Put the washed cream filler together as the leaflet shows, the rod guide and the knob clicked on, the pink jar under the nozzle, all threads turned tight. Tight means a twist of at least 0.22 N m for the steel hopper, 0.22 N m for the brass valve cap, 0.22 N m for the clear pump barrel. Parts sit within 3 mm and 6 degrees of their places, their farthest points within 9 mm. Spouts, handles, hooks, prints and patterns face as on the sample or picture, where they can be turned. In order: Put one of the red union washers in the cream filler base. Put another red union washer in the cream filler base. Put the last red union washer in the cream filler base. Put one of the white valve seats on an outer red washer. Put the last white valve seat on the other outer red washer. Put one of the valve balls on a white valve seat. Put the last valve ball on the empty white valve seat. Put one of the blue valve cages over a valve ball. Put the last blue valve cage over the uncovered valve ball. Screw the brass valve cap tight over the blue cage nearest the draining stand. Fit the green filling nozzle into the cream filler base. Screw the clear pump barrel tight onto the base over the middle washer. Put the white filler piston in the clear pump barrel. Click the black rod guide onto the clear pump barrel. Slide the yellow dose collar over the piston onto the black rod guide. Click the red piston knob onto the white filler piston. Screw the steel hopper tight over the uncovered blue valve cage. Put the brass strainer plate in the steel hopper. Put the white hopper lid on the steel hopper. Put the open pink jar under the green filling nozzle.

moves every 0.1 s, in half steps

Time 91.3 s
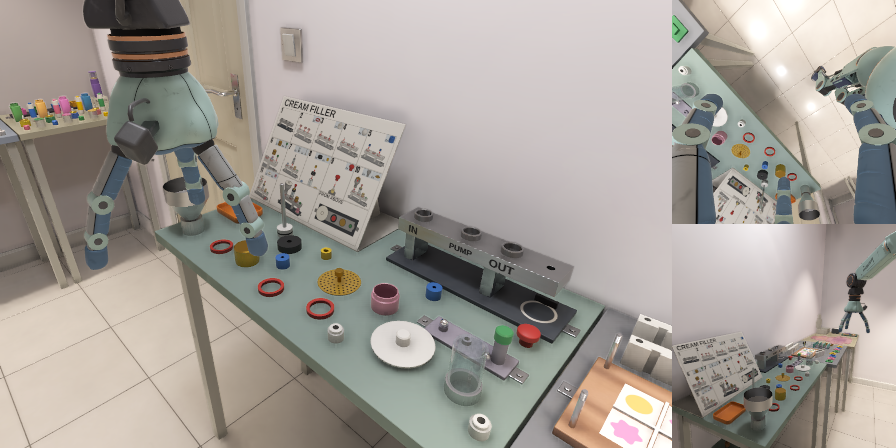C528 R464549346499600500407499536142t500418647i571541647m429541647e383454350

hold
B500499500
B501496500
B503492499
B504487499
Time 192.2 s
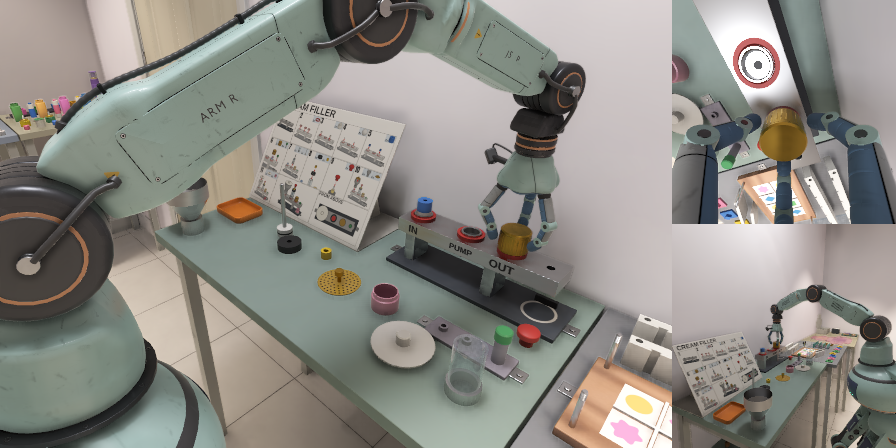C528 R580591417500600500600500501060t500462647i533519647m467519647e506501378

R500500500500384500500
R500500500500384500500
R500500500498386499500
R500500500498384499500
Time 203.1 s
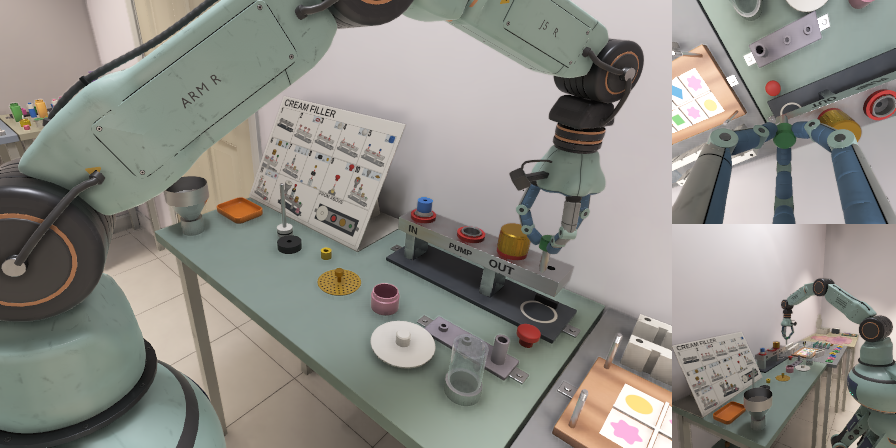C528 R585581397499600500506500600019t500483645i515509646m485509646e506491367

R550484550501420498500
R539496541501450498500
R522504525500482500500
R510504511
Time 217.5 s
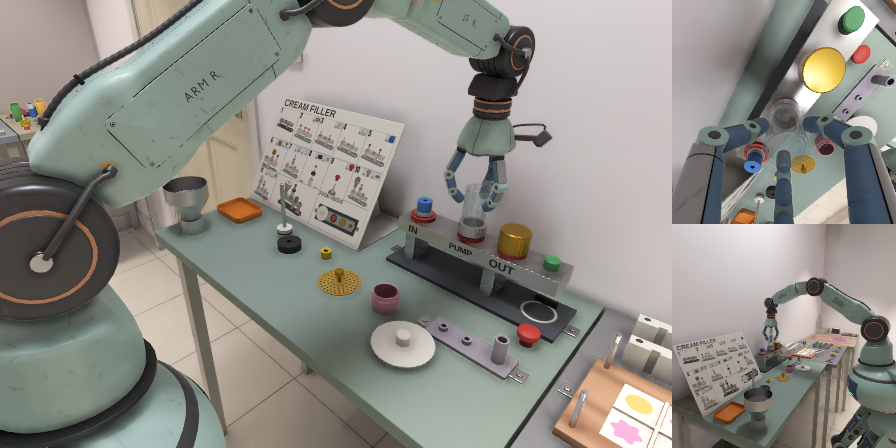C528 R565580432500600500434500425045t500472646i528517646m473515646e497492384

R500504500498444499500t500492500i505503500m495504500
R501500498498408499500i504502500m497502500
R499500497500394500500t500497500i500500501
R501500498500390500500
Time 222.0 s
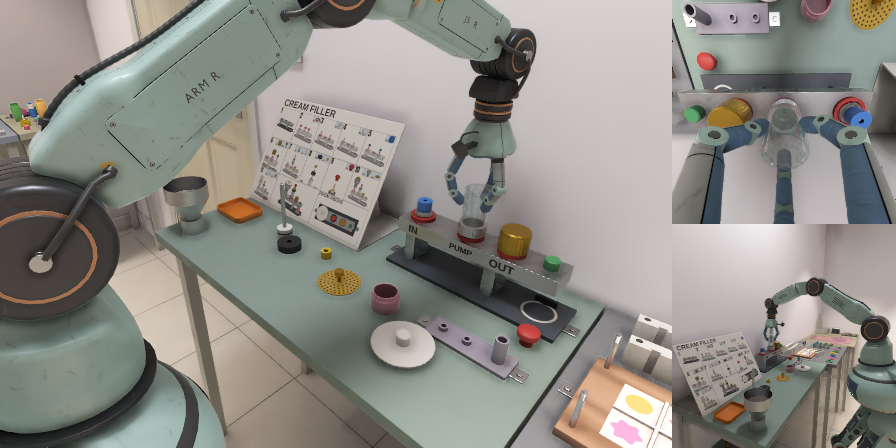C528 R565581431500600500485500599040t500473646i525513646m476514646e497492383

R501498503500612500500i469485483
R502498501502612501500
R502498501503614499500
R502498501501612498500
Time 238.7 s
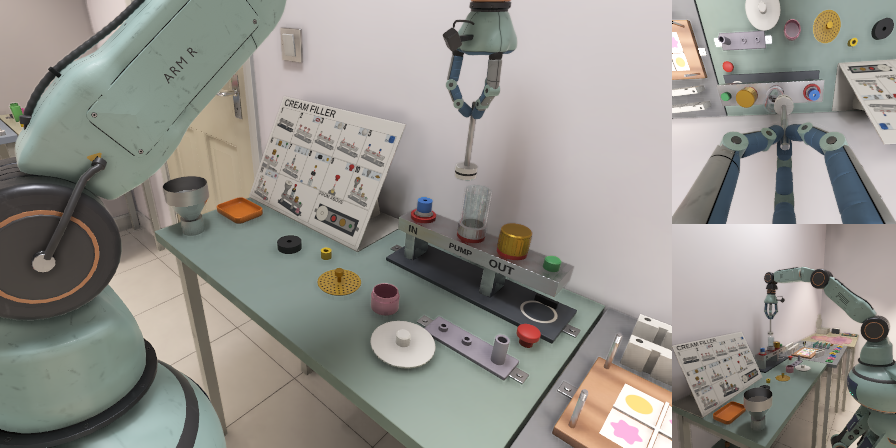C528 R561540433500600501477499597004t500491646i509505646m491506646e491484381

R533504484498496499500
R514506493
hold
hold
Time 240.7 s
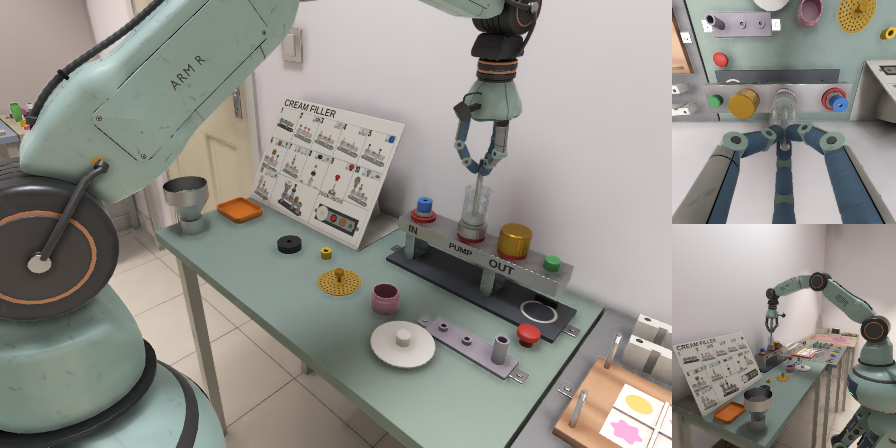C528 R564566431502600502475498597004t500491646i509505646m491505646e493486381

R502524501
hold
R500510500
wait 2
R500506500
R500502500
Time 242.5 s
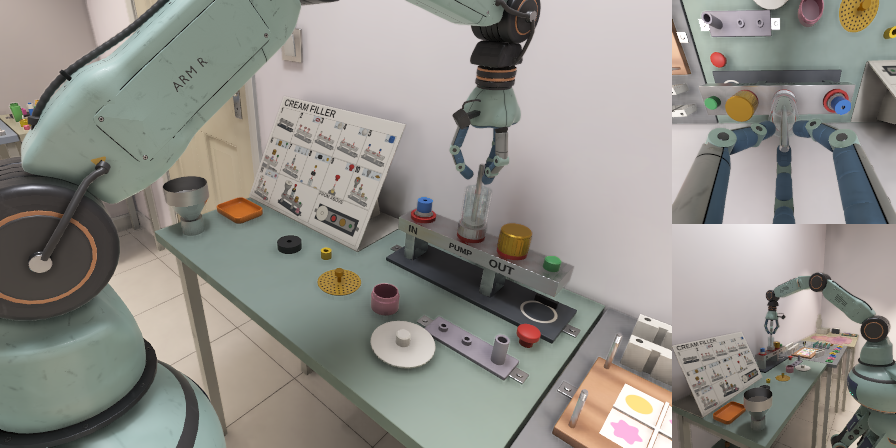C528 R564568431502600502475499597024t500480646i517510647m483510646e494486381

R482492505
R462498512t500487500i511506500m489506500
R438512523t500478500i519511500m481511500
R417526530
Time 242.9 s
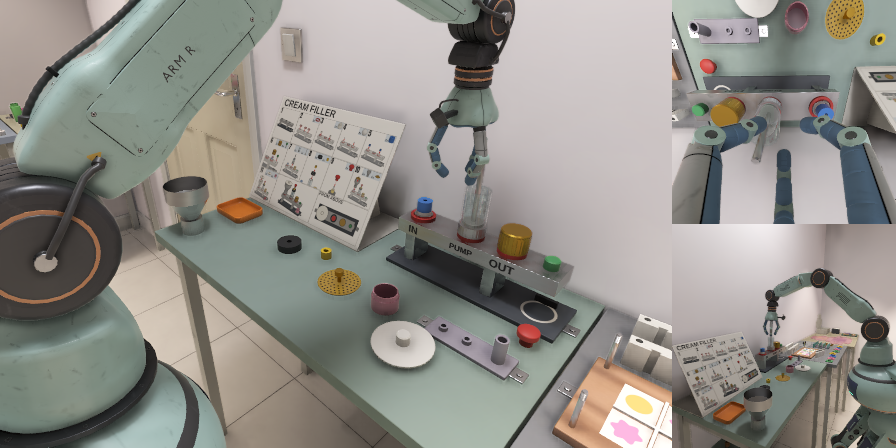C528 R554569434502600502475499597052t500465647i529517647m471517647e489482381

R408536532
R405542533
R405546533
R407548534499500502500
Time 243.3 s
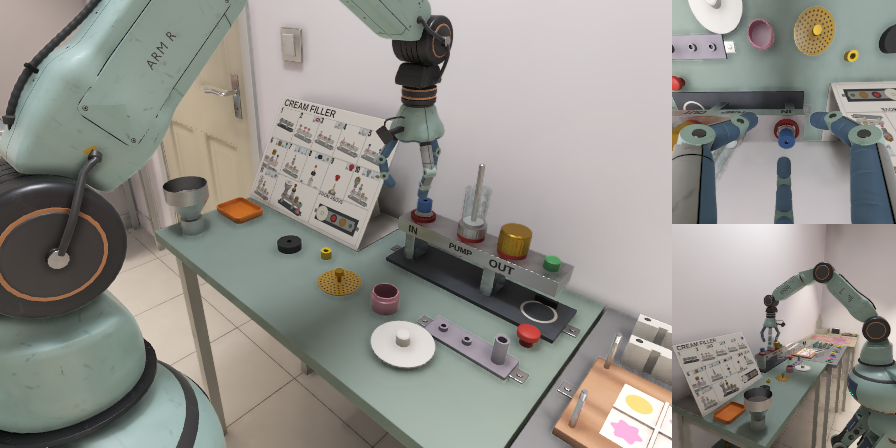C528 R534578441502600502475499597068t500458646i536521647m464521646e479477384

R407550534
R410550533
R409552530
R408552532499500502500
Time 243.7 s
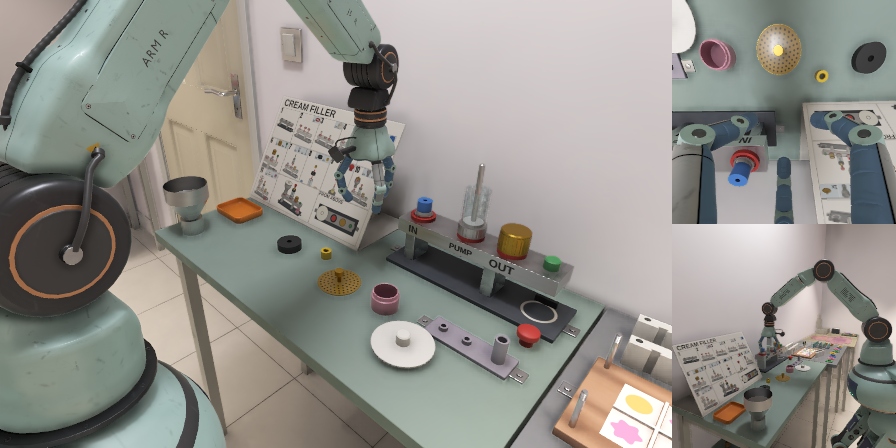C528 R514589448502600501475500597068t500458646i536521647m464521646e472476389

R410552533
R410554533
R410554531501500503500
R410554531
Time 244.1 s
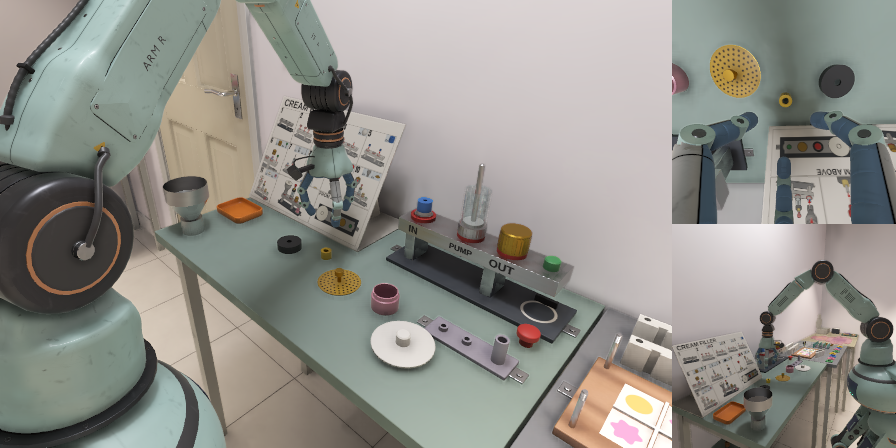C528 R494601455501600500476500597068t500458646i536521647m464521646e466479396

R413556530
R415556531499502502500
R420554529
R435544524
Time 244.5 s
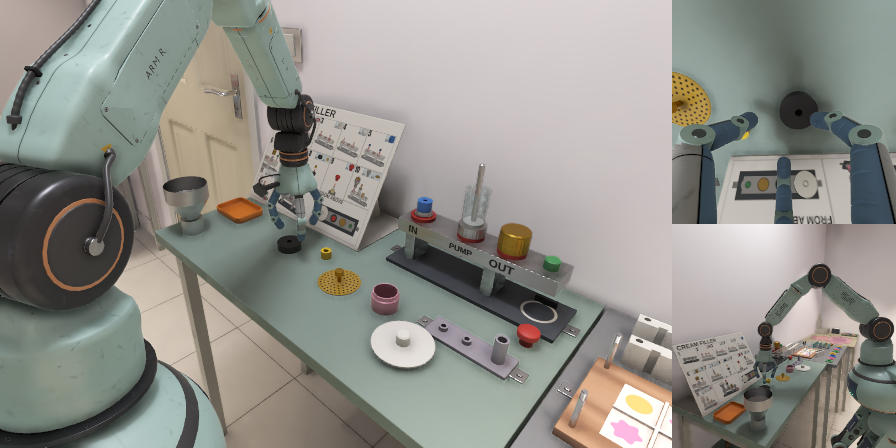C528 R477612461500600499476501597068t500458646i536521647m464521646e459485404

R459530515
R477518508
R493508501
hold
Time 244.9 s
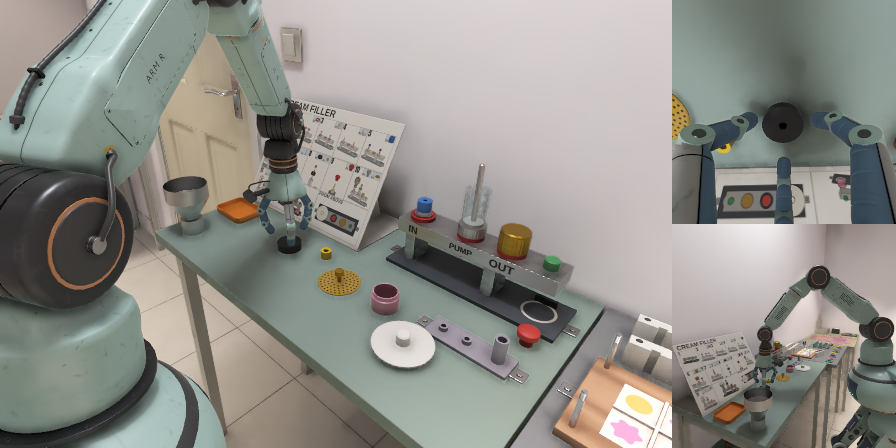C528 R472616463500600500476500597068t500458646i536521647m464521646e457488407

hold
hold
R502506501
R503512499
R503522499
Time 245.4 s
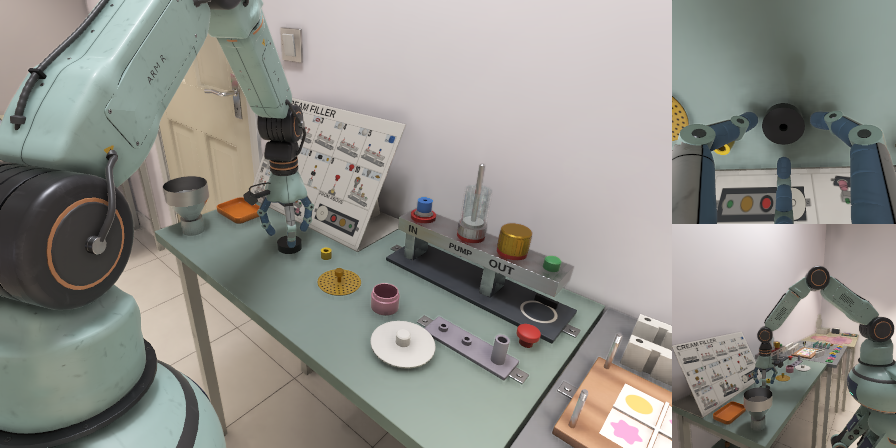C528 R473617462500600500476500597068t500458646i536521647m464521646e457488407

R501528498t500504500i496497500m504498500
R500524500
R500518500t500504500i495497500m504498500
Rt500504500i495497500m504498500
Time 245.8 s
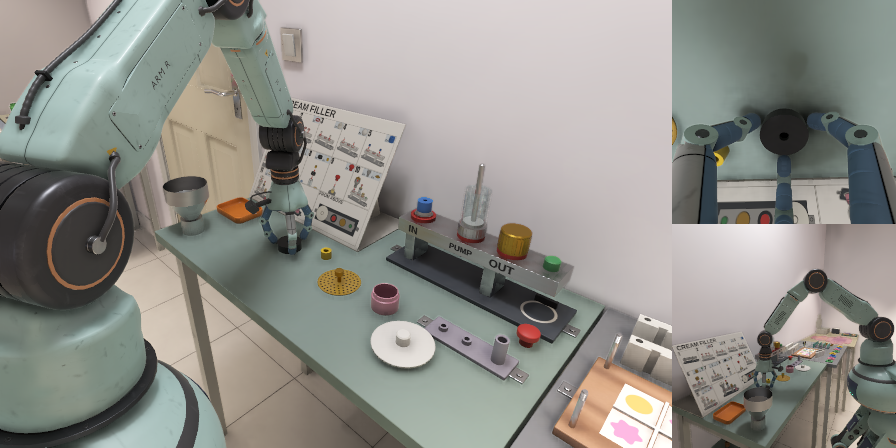C528 R473622462500600500476500597060t500462646i533519647m467519647e458491409

Rt500504500i495497500m504497500
Rt500504500i495497500m504497500
Rt500504500i495497500m504497500
Rt500499500i499500499m501500500
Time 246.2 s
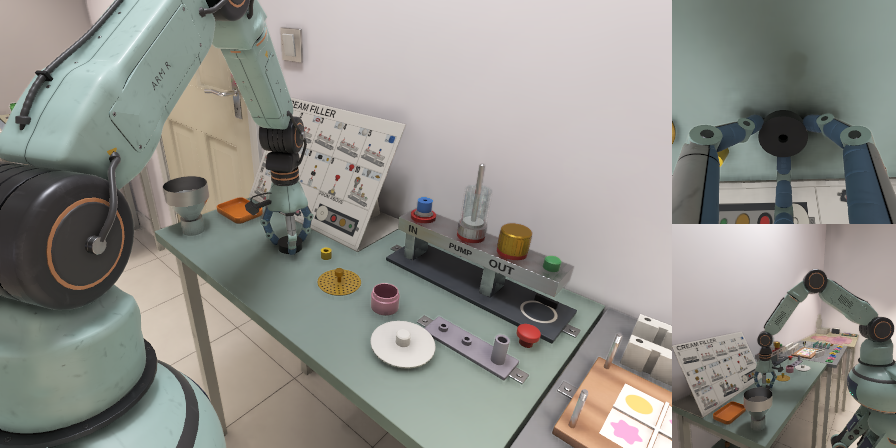C528 R473622462500600500476500597052t500465647i529517647m470517647e458492409

Rt500511497i485492494m514492495
R503498499t500522492i472484486m527485487
R505488498t500531486i463479477m536479478
R513474495
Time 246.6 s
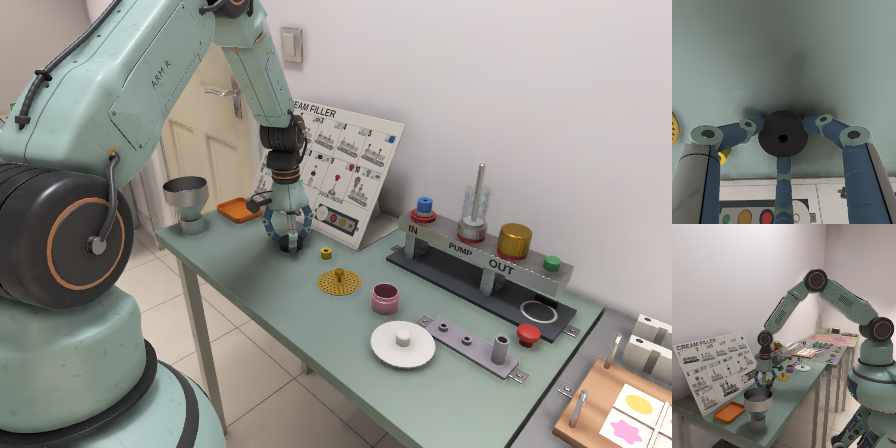C528 R474621462500600500476500597048t500468646i527516646m472516646e458491409

R533454490t500529487i465479478m535480479
R551438483
R567430477
R575428473
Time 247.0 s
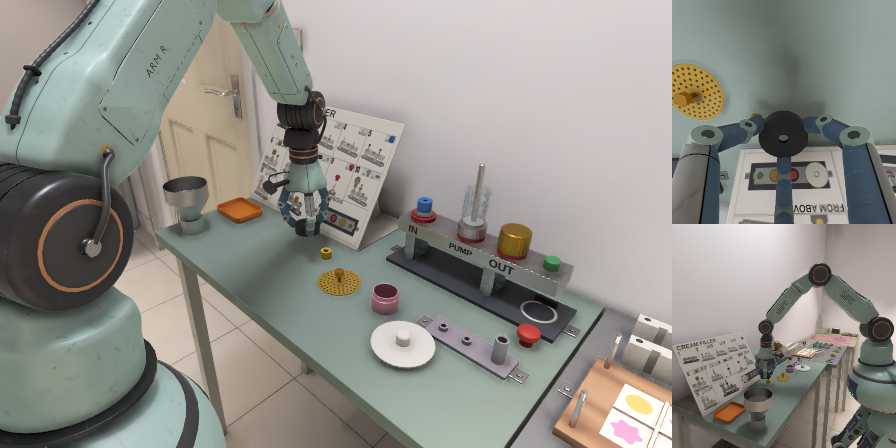C528 R485607458500600500476500597048t500468646i527516646m472516646e462483402

R577432472
R582432472
R582434472500498500500
R583432470
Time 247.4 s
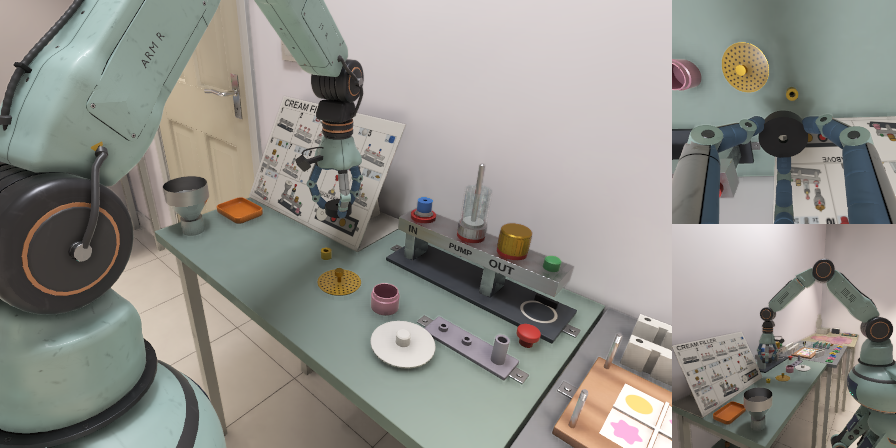C528 R503593452499600501476499597048t500468646i527516646m472516646e467477393

R582436472
R584436471498500499500
R584438471
R584440471
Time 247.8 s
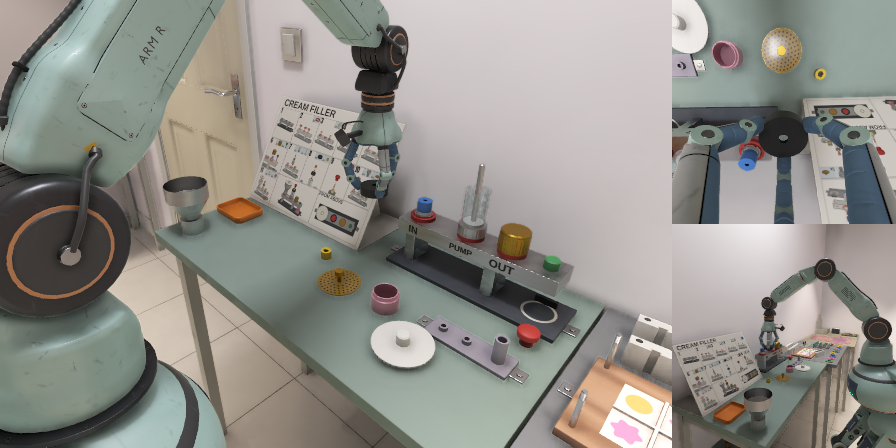C528 R521579446499600501476499597048t500468646i527516646m472516646e472475387

R584440471
R584442471
R589440471
R587442470
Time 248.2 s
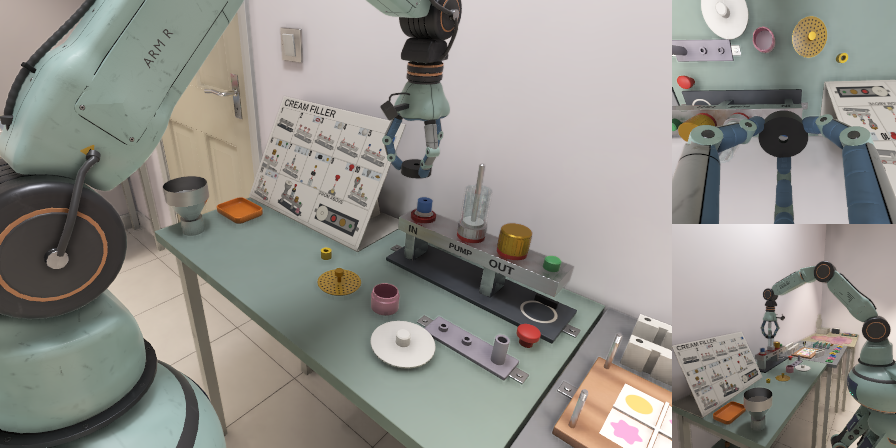C528 R540566440499600501475499597048t500468646i527516646m472516646e479476383

R587446470
R587450470
R586456472
R581466474499498497500
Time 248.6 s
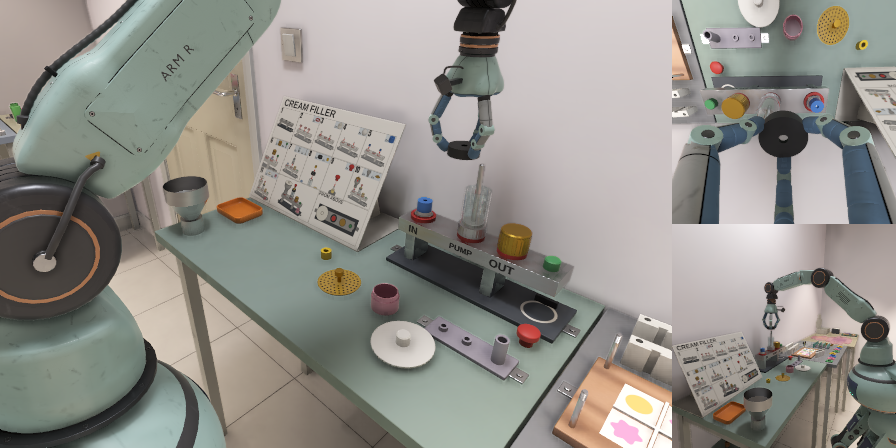C528 R559555434499600501475499597048t500468646i527516646m472516646e488482381

R559486480
R533502488
R515504496
hold
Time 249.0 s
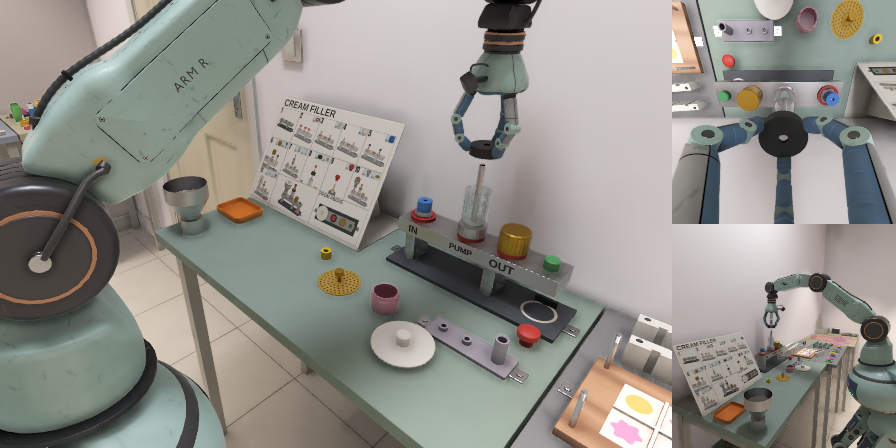C528 R565555431500600500474500597048t500468646i527516646m472516646e494487381

hold
hold
R497514501502500501500
R497526501
R498530499503500499500
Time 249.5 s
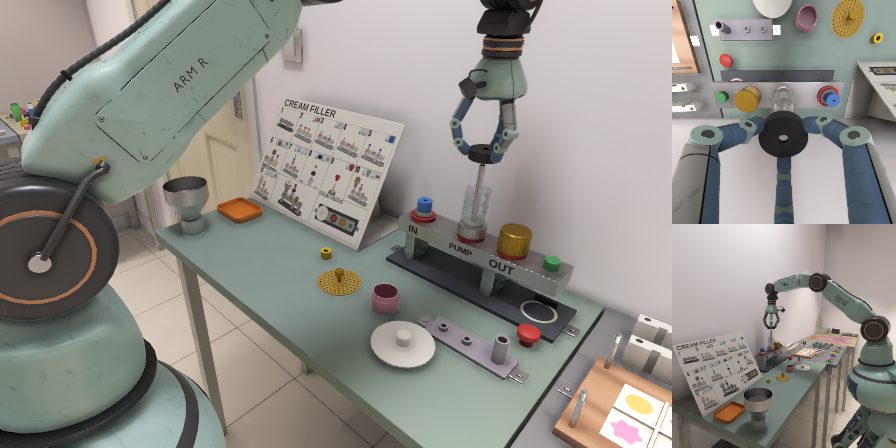C528 R565558431500600501475499597048t500468646i527516646m472516646e494487381

R496528498
R496524498
R500522500
R502530501
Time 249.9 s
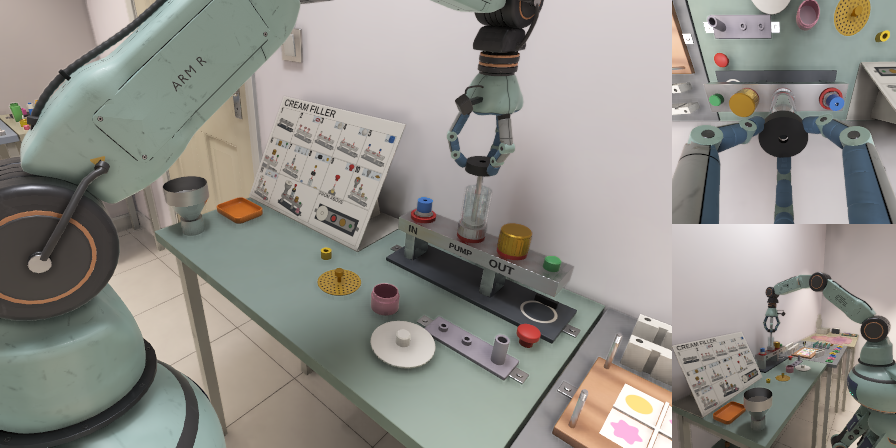C528 R564563431500600502474498597048t500468646i527516646m472516646e494486381

R500538500
R500538500
R500536500
R500530500
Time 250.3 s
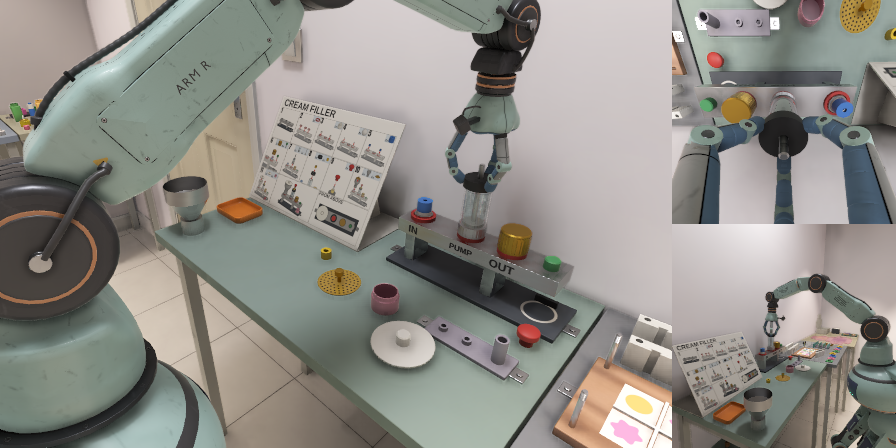C528 R565571431500600502475498597048t500468646i527516646m472516646e495488382

R500526500
R500522500
R500518500
R500524500
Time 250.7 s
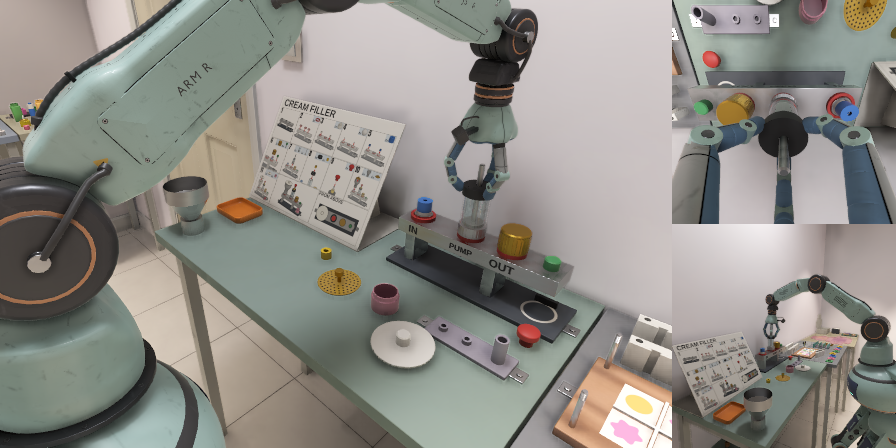C528 R565574431501600502474498597047t500468645i526516646m472516646e495489382

R500528500
R500530500
hold
hold
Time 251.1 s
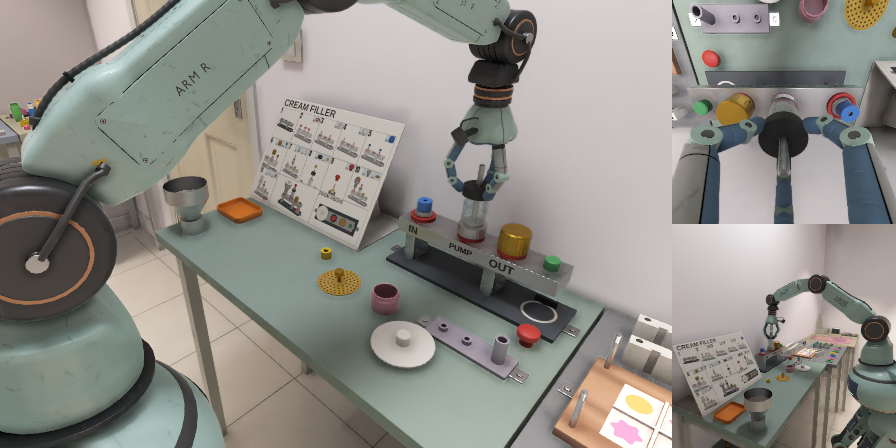C528 R565575431501600502474498597047t500468645i526516645m472516646e495489382

hold
R500518500
R500510500
R500502500
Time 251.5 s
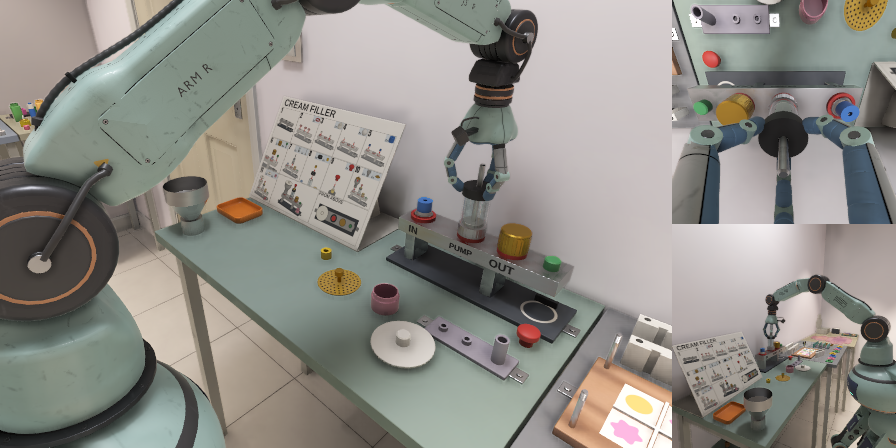C528 R565575431501600502474498597047t500468645i526516646m472516646e495489382

R500494500
R500494500
hold
R498494499
hold
